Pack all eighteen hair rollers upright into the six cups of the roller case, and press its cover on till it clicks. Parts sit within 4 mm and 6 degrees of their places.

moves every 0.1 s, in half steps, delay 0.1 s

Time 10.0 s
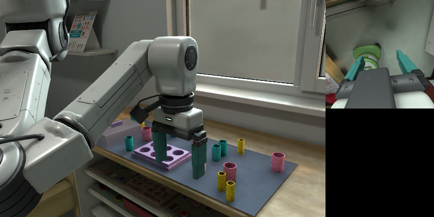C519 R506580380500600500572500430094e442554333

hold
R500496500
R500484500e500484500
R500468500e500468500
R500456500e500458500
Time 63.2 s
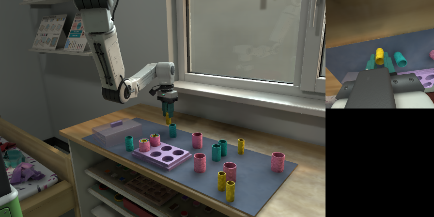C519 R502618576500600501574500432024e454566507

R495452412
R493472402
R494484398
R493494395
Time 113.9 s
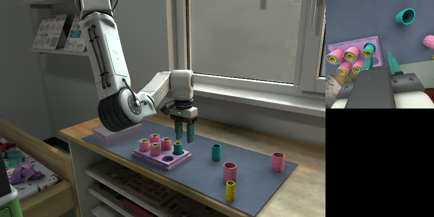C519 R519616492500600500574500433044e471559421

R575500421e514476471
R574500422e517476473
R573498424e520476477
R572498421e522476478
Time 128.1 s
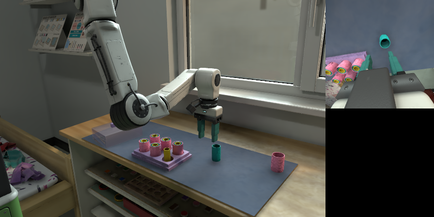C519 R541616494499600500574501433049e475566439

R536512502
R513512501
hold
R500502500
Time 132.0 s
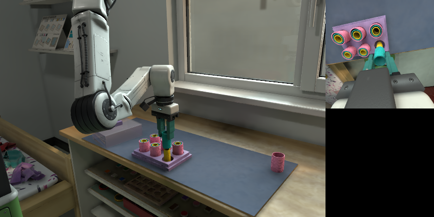C519 R499611489500600500574500432034e455558417

R500546500
R500550500
R500550500
R500540500
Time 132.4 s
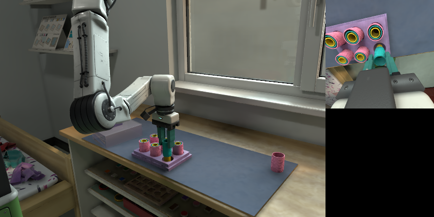C519 R499620489500600500574500432034e454559417

R500528500e507500499
R500516500e508498498
R501510498500498500510e503500499
R500504500500498500509e499500502
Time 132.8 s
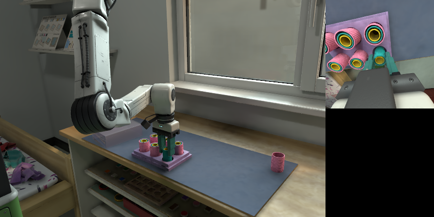C519 R499627489500600500574500432034e455559417

hold
hold
hold
hold
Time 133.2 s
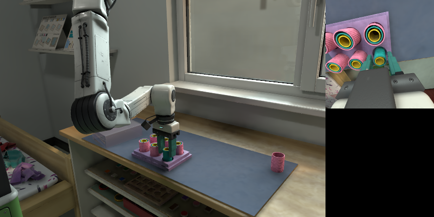C519 R499627489500600500574500433043e455559417

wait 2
R500466500
R505436498
R539440492
R574462487500500500515e526512519
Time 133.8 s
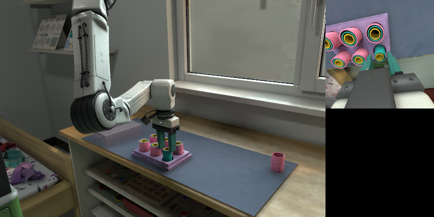C519 R500621489500600500574500433043e455558417

R597482483e536516530
R606492479e541516537
R610498480e545516542
R610500480e551514540
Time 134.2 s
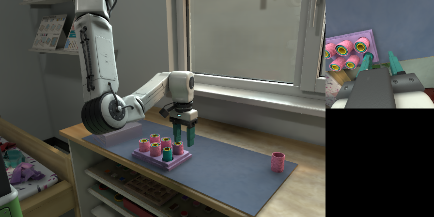C519 R518615485500600500574500433054e461561423

R610500480e559508538
R610500480e568498529
R611500478e577484518
R611500478e585474509
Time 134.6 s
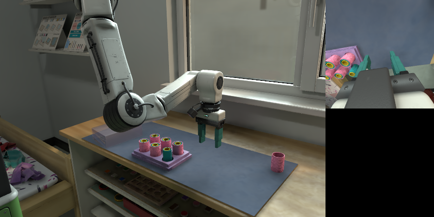C519 R545616481499600500574501433058e478562431

R613500479e590464503
R613500479499500497500
R613498479
R613498479
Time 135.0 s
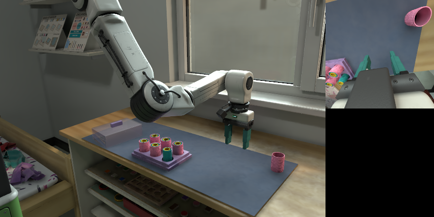C519 R569616476499600500574501433058e498553433

R615498480
R610498480
R592502483
R567508487
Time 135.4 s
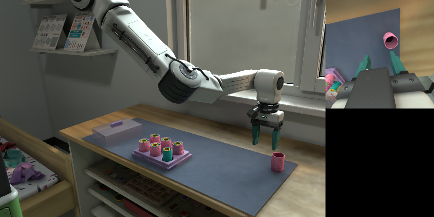C519 R591616472499600500574501433058e516541440

R537512491
R514512496
R504506498
R501502498
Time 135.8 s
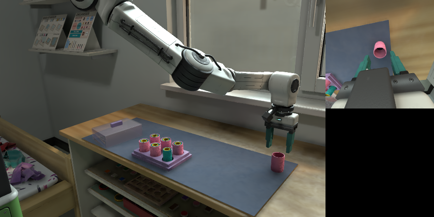C519 R598618471499600500574501433058e520539443

hold
hold
R500526500
R500550500500500500484
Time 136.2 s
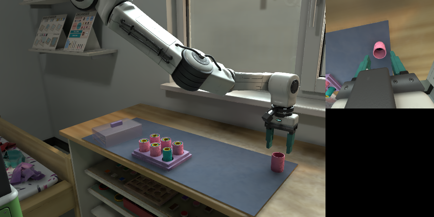C519 R598619471500600500574500433058e520539443

R500550500
R501534498
R500518500
hold
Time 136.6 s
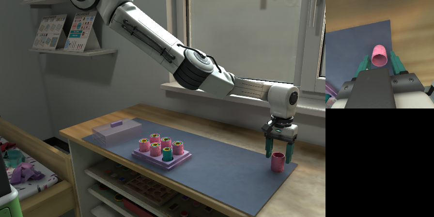C519 R598629471500600500574500433050e521539449

hold
R500498500500502500495
hold
hold
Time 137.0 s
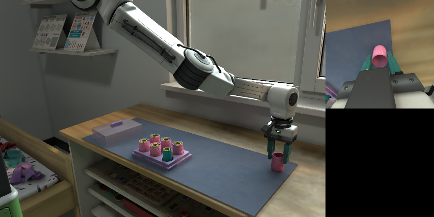C519 R598629471500600500574500432043e521540449

R500500500
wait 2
R497468501
R493438501e482504458
R476420502
R454422508500500500500
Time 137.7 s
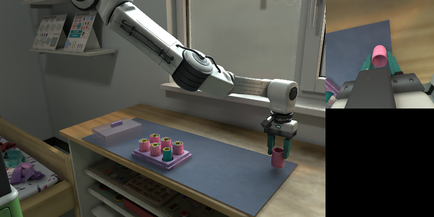C519 R598622471500600500574500432043e520540445

R429434512
R411452516
R400472519
R397486520e424548484
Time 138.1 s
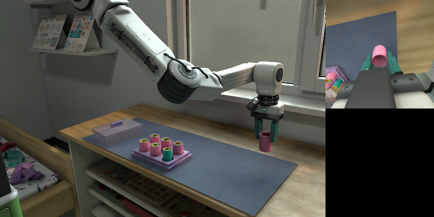C519 R584608473501600500574499432043e508546433

R395494519e421550494
R395500519
R395502519
R396500522e428528489
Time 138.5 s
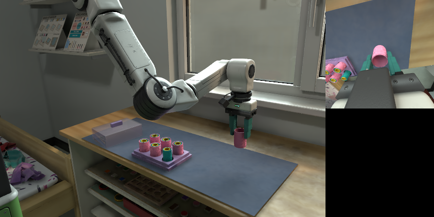C519 R562606477501600500574499432043e491556430

R396500522e448502462
R395502519e457488450
R393502518e450494463
R392502520e445502476
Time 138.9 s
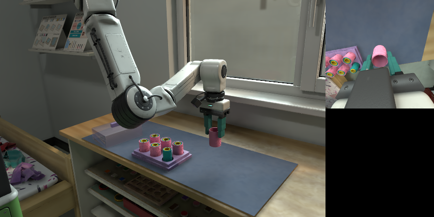C519 R541606481502600500574499432043e478558424

R394502521e448502478
R394502521e454496476
R394502521
R398502518
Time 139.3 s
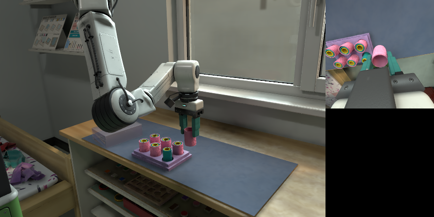C519 R516606486501600500574499432043e465557417

R416508514
R439512511
R467514506
R487514502
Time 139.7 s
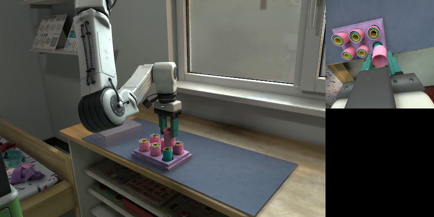C519 R501608489501600500574499432043e460556414

hold
hold
hold
R501512498
